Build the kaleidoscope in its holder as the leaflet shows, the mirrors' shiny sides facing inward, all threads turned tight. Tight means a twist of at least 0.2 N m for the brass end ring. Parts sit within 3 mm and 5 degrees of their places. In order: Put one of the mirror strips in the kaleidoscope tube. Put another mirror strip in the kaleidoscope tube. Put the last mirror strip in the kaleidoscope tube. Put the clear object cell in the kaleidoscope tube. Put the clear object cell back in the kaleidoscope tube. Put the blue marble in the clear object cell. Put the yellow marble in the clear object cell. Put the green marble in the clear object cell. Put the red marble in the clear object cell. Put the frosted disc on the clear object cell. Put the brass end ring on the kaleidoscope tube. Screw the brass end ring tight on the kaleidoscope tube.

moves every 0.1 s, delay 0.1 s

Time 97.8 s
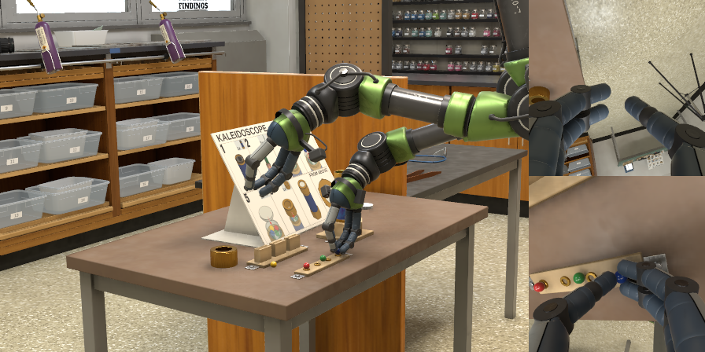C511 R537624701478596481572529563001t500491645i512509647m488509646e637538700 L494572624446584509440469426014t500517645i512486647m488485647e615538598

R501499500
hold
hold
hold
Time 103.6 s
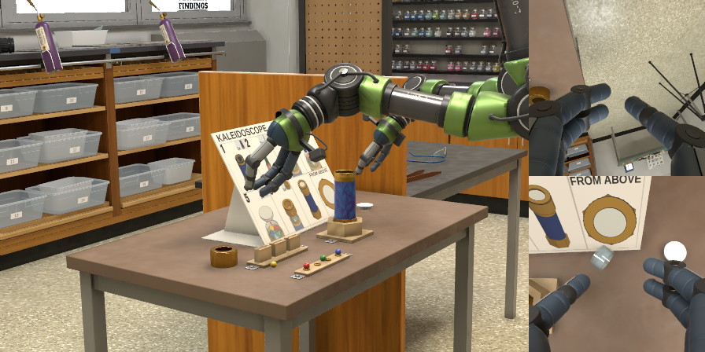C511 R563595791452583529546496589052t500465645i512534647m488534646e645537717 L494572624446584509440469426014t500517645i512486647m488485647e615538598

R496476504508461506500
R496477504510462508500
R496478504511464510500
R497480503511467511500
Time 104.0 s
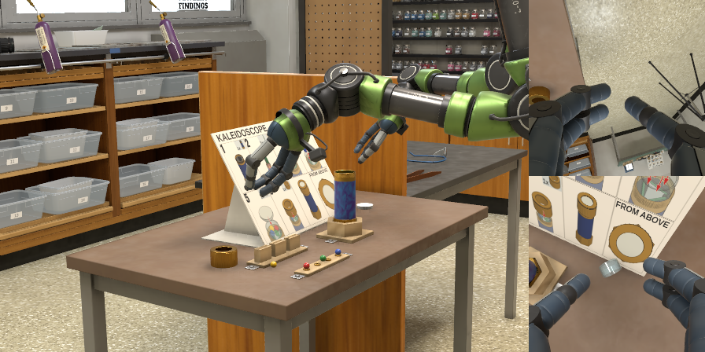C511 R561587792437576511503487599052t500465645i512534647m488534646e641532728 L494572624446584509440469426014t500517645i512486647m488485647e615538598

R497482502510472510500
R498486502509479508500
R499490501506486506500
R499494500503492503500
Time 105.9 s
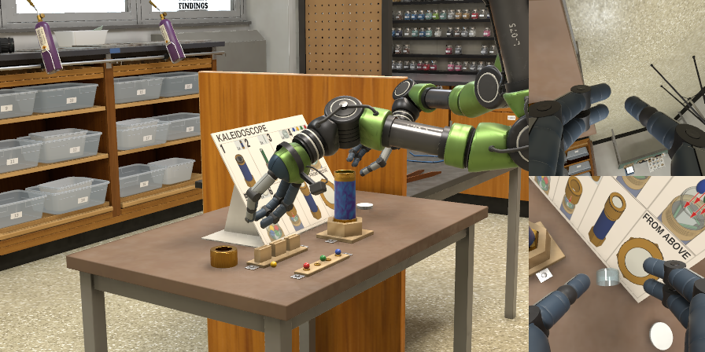C511 R560596793426567495470473591052t500465645i512534647m488534646e637541737 L494588624446584509440469426014t500517645i512486647m488485647e615552598

R500525499e500527500 L500526499e499527500
R500526499e500526500 L500527499e499527500
R501525499e500526500 L500526499e499527500
R501525499e500526500 L501526499e499527500
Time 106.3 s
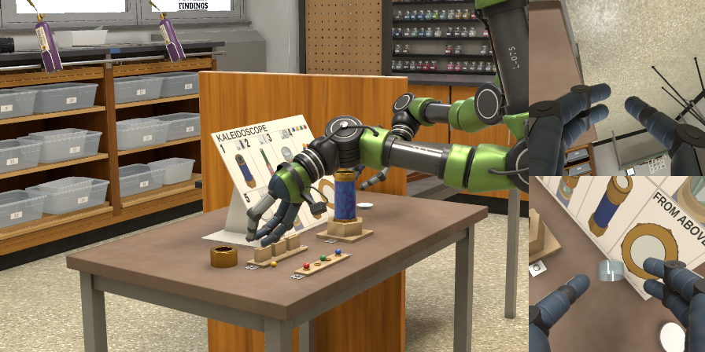C511 R560605793426567495470473591052t500465645i512534647m488534646e637551737 L494597624446584509440469426014t500517645i512486647m488485647e615561598

R501525499e500526500 L501525499e499527500
R500522499e500527500 L501523499e499527500
R500517499e500524500 L500517499e499524500
L500509499
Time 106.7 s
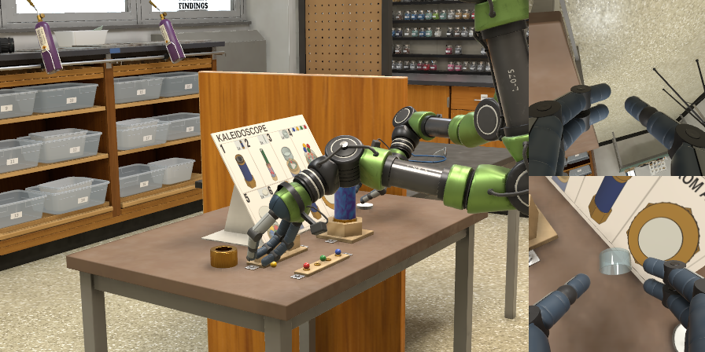C511 R560614793426567495470473591052t500465645i512534647m488534646e637560737 L495606624446584509440469426014t500517645i512486647m488485647e615570598

hold
hold
hold
hold
R498502500
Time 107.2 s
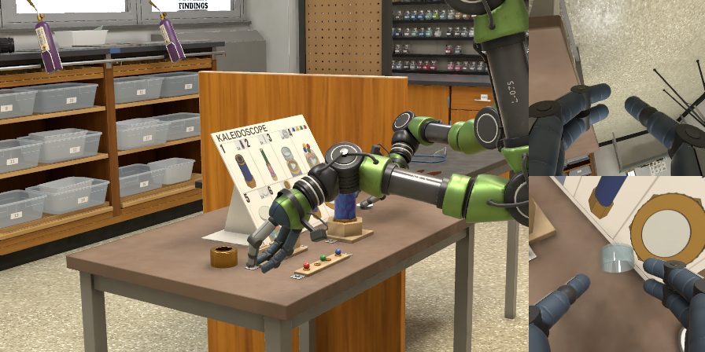C511 R560616793426567495470473591052t500465645i512534647m488534646e637564737 L494608624446584509440469426014t500517645i512486647m488485647e615574598

R495505499
R490509499
R487513498501500501500
R485514498
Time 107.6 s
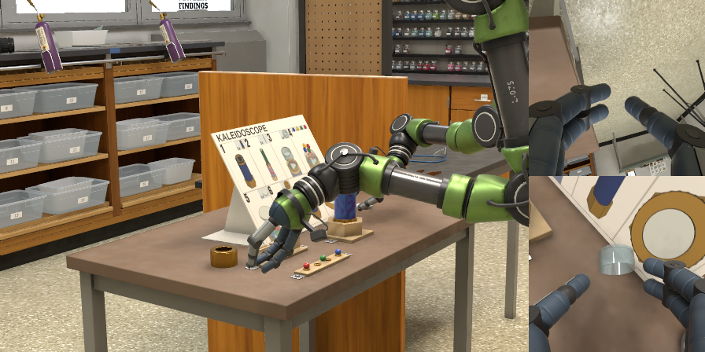C511 R558619793426567495470473591052t500465645i512534647m488534646e636563737 L494608624446584509440469426014t500517645i512486647m488485647e615574598

R485513498
R487510499
R490509499
R493506499
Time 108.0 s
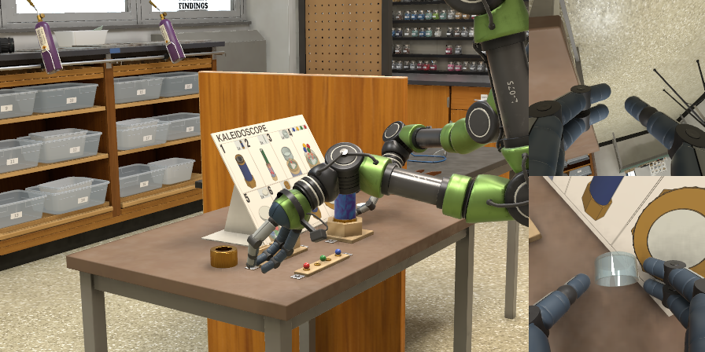C511 R552623793425566496470472591052t500465645i512534647m488534646e633561739 L494609624446584509440469426014t500517645i512486647m488485647e615574598

R495504499
R497502499
hold
R500500499m500501501
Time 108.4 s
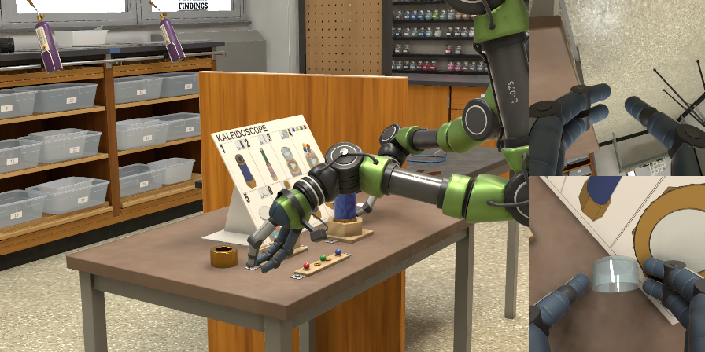C511 R551625793425566496470472591051t500465645i512534647m488533646e632559741 L494608624446584509440469426014t500517645i512486647m488485647e615574598

Rm500502501
Rt500505500i500495500m500496501
Rm500495500
Rt500505500i500495500m500495500
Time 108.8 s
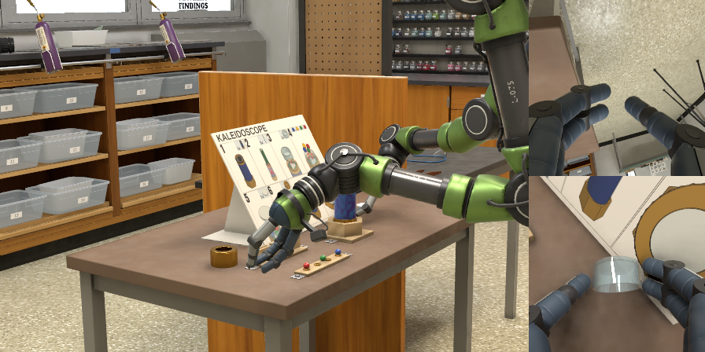C511 R551625793425566496470472591047t500467646i512532647m488531647e631559741 L494609624446584509440469426014t500517645i512486647m488485647e615574598

Rt500505500i500495500m500495500
Rt500501500i500495500m500495500
Rt500502500i500498500m500498500
Rt500507498i500495499m500495499
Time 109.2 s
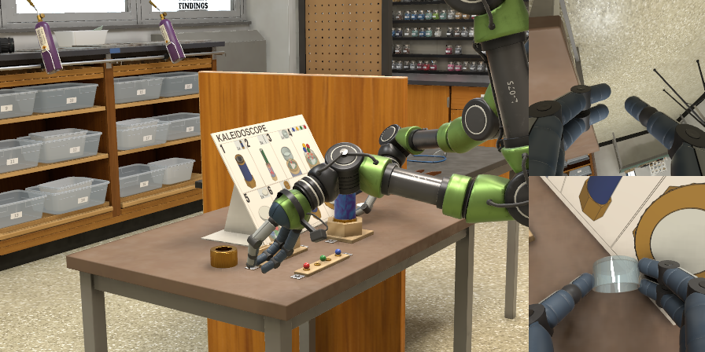C511 R551625793425566496470472591041t500469646i512528647m488527647e631559741 L494609624446584509440469426014t500517645i512486647m488485647e615574598

Rt500513497i500492498m500492498
R501498499t500515496i500490497m500491497
R502495499i500489497m500489497
R504489500
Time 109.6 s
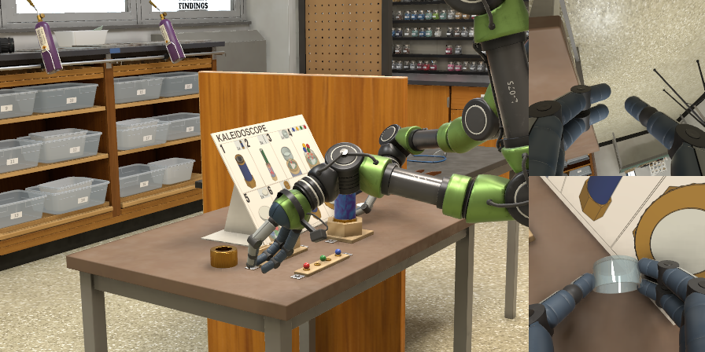C511 R551625793425566496470472591039t500471645i512528647m488527647e631559741 L494609624446584509440469426014t500517645i512486647m488485647e615574598

R506483501
R507478501
R508477501
R507478501
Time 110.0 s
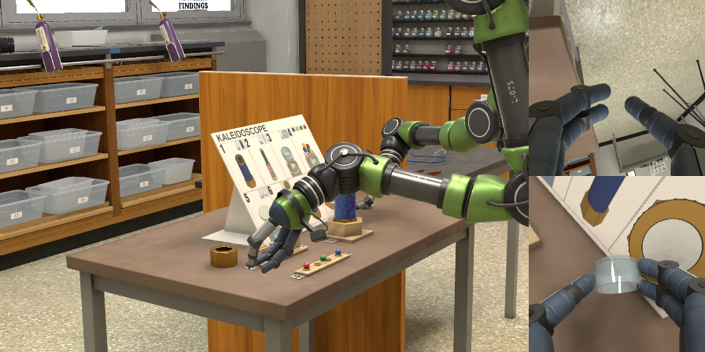C511 R552619793425566496470472591039t500471645i512528647m488527647e633561739 L494609624446584509440469426014t500517645i512486647m488485647e615574598

R506483501
R504489500
hold
hold
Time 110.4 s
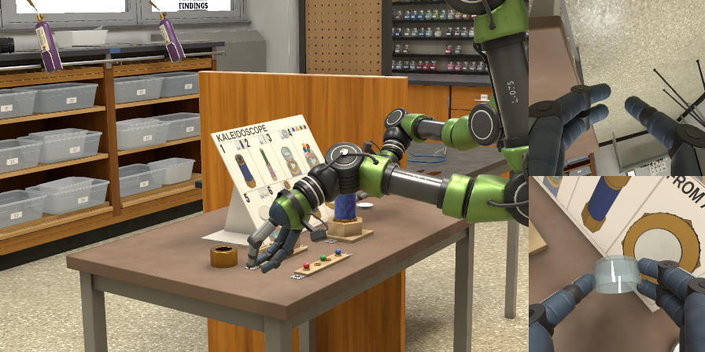C511 R554614794425566496470472591039t500471645i512528647m488527647e635562738 L494609624446584509440469426014t500517645i512486647m488485647e615574598

hold
R502499499503498500500
R503500498507495499500
R506501497515491498500
R509502496522486498500
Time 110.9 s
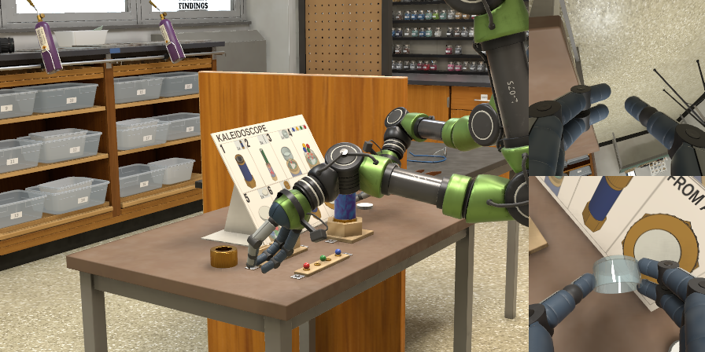C511 R555614794425567496468469590039t500471645i512528647m488527647e635562738 L494609624446584509440469426014t500517645i512486647m488485647e615574598

R512503494528482497500
R514504493532479496500
R515505493534477495500
R515505494535476495500
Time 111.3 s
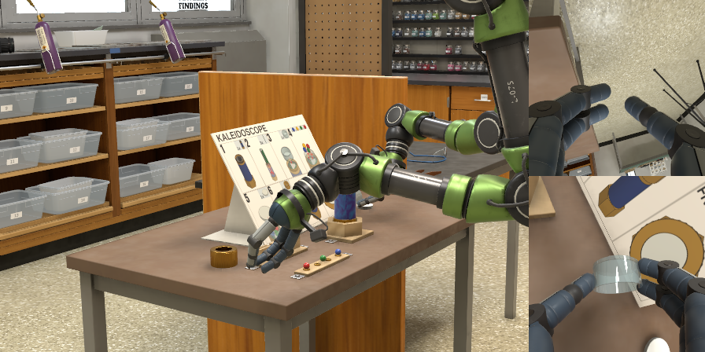C511 R558615793428569502451447569039t500471645i512528647m488527647e637566731 L494609624446584509440469426014t500517645i512486647m488485647e615574598

R515505494534476494500
R516504493534476493500
R516504493534476492500
R516504493534476491500
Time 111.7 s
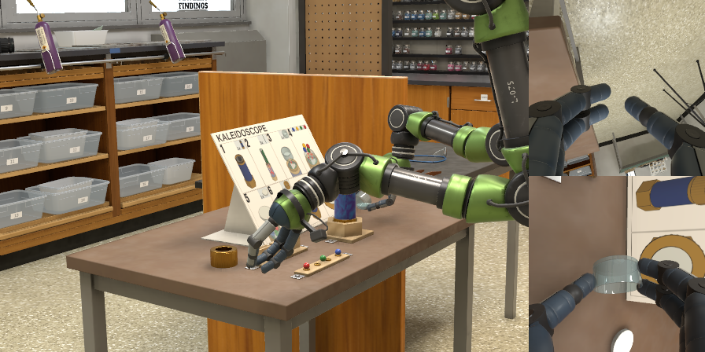C511 R563617791431571511433431526039t500471645i512528647m488527647e641572720 L494609624446584509440469426014t500517645i512486647m488485647e615574598

R515505494534476490500
R515505494533476489500
R515505493533476489500
R515504493532476488500
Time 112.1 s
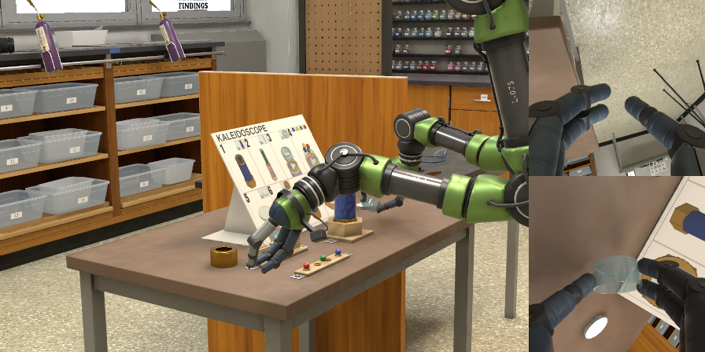C511 R569619789435573520424438478039t500471645i512528647m488527647e648576709 L494609624446584509440469426014t500517645i512486647m488485647e615574598

R515505493532475488500
R515505494531476487500
R515506494530477487500
R513507494528479487500
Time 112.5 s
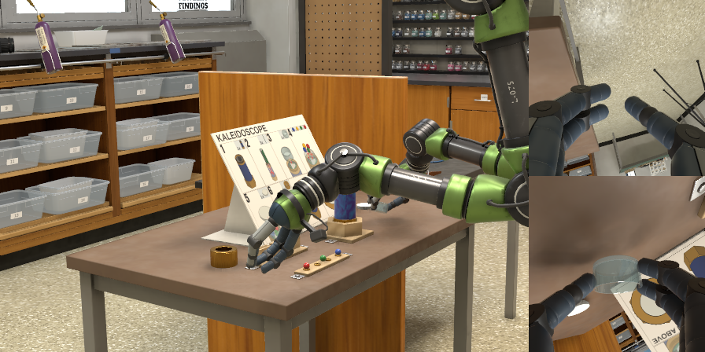C511 R574621787438573529430466437039t500471645i512528647m488527647e656578698 L494609624446584509440469426014t500517645i512486647m488485647e615574598

R511509495522483489500
R508510496516487492500
R505510497509493496500
R503508498
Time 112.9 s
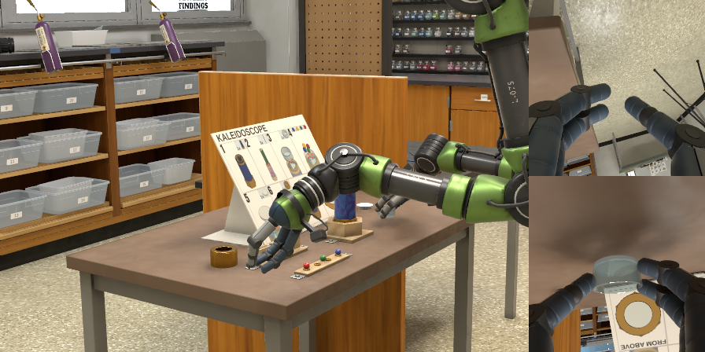C511 R578624786442573536444496417039t500471645i512528647m488527647e663578692 L494609624446584509440469426014t500517645i512486647m488485647e614574598

R502505499502499500500
Rt500510498i500491498m500492498
R501500500t500503499i500497499m500497499
Rt500499500i500501500m500501500
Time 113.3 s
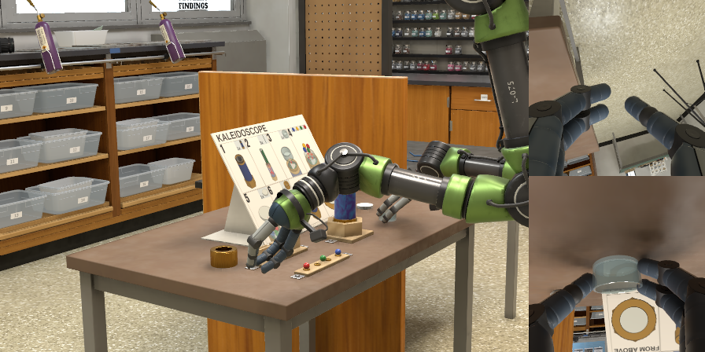C511 R578626786441572537446500416039t500471645i512528647m488527647e664578691 L494609624446584509440469426014t500517645i512486647m488485647e614574598

Rt500498500i500502500m500502500
Rt500497500i500504500m500503500
Rt500496500i500505500m500504500
Rt500492500i500510500m500508500
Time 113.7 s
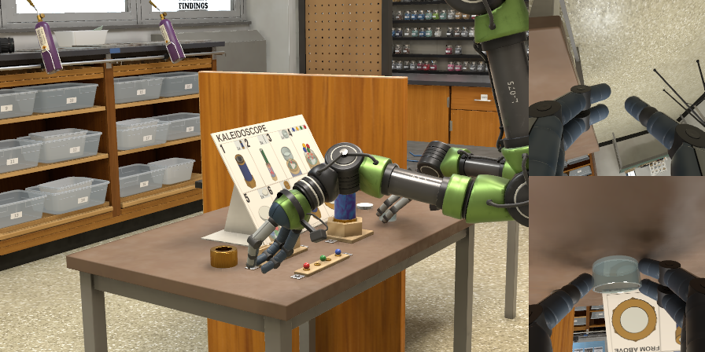C511 R578626786441572537446500416043t500468645i512529646m488529647e664578691 L494609624446584509440469426014t500517645i512486647m488485647e614574598

Rt500495500i500510500
Ri500510500
hold
hold
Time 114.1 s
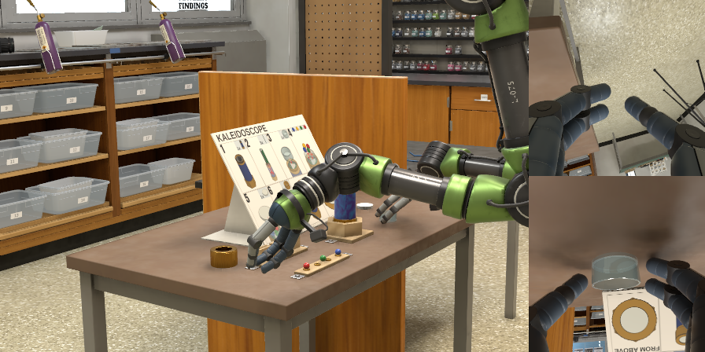C511 R578626786441572537446500416057t500462645i512537646m488536647e664578691 L494609624446584509440469426014t500517645i512486647m488485647e614574598

hold
R501498499i500502501
R500496500499500498500i500501501
R500493500496500494500i500500501
R499490501493500489500i500497500
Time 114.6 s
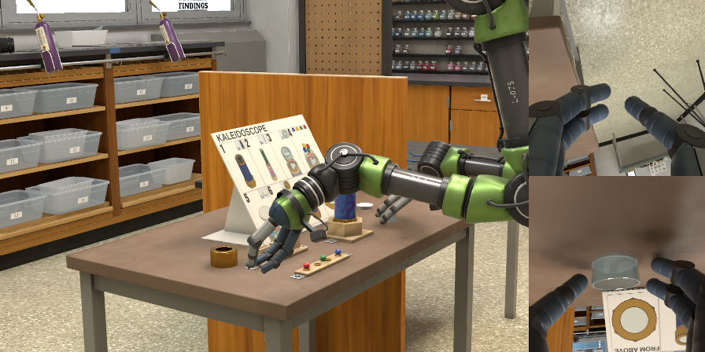C511 R578626786442572537446500416059t500462645i512541647m488536647e664578691 L494609624446584509440469426014t500517645i512486647m488485647e614574598

R498489502489499482500i500496500
R497489502486498476500
R497490502483498473500
R497491502482498471500
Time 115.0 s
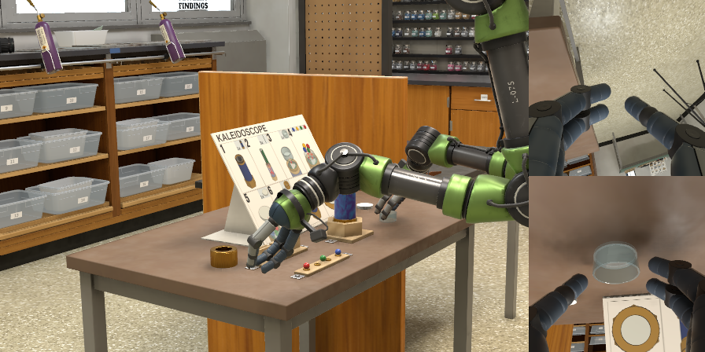C511 R578623786456585528447500415058t500462645i512538647m488536647e657578697 L494609624446584509440469426014t500517645i512486647m488485647e614574598

R497491502483498472500
R497491502484498474500
R498493501487499479500
R499494501490500485500
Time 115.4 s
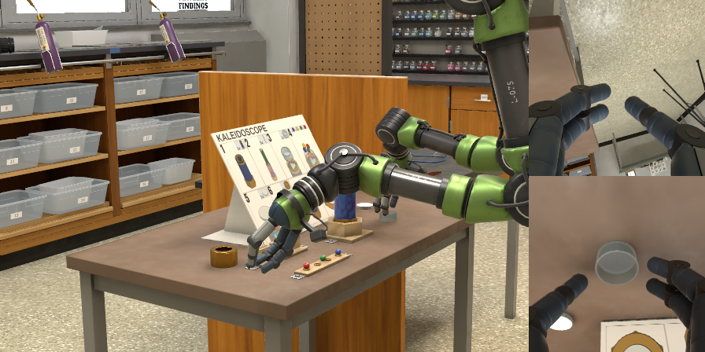C511 R577621787486599508449500414057t500462645i512538647m488536647e641574710 L494609624446584509440469426014t500517645i512486647m488485647e615574598

R500497500495500491500
hold
R501499499
hold
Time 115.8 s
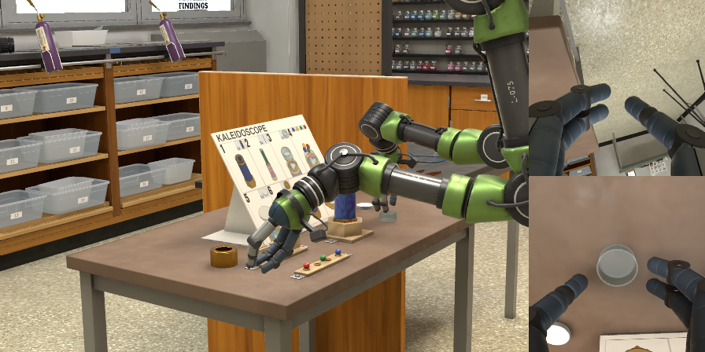C511 R577620787500600500449500414057t500462645i512538647m488536647e634571716 L494609624446584509440469426014t500517645i512486647m488485647e615574598

hold
R501502499500497500500
R502506499500494500500
R502511499500493501500
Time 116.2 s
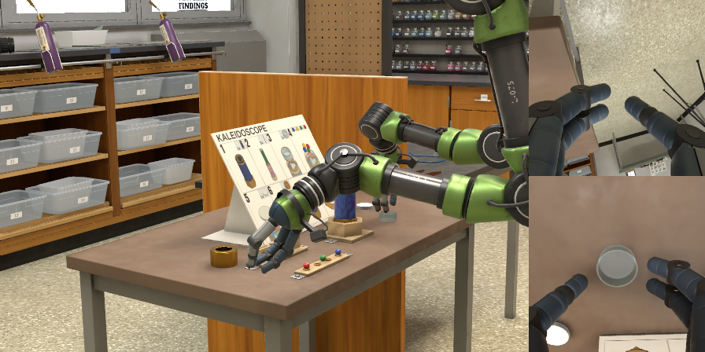C511 R577620787500600500451500413057t500462645i512538647m488536647e634571716 L494609624446584509440469426014t500517645i512486647m488485647e615574598

R502514499500494501500t500503500i500496500m500497500
R502513499500496501500i500497500
R501510499i500497500
R501506500500499500500t500504499i500497499m500497499
